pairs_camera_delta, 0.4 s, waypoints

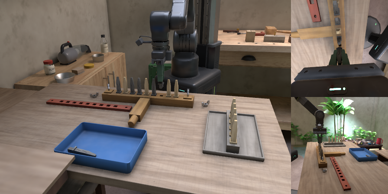R 63 -79 1020, 4 91 41, 27 -40 87, 13. Base. Camera 469, -4 -91 -41

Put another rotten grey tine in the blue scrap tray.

position x=-50 y=-30 z=-74 rotation rx=+2.4 ry=-3.4 rz=+7.1 grip=-13
